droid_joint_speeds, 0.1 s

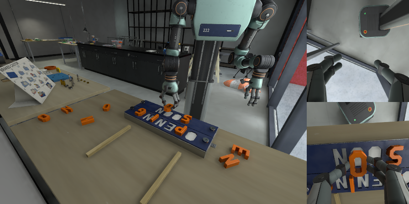R joints -2 6 107 8 -105 -59, 408 -259 97, 2 3 -100, 49 87 3, 35, tips 0 -26 145, 12 26 146, -12 26 146. L joints -28 -3 131 -3 -103 -8, 263 230 106, 0 0 -100, -99 10 0, 77, tips 0 48 145, 12 -46 147, -12 -46 146. Torso joints 906. Base. Camera 1105 -261 479, -88 -11 -46, -14 99 3

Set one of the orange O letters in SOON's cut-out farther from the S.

[0.00, 0.01, -0.33, 0.07, 0.26, -0.11, 0.84, 0.000, 0.020, -0.010, 0.000, -0.010, 0.000, 0.000, -0.010, 0.000, 0.00, 0.00, 0.00, 0.00, 0.00, 0.00, 0.38, 0.000, 0.000, 0.000, 0.000, 0.000, 0.000, 0.000, 0.000, 0.000, 0.001, 0.000, 0.000, 0.00]
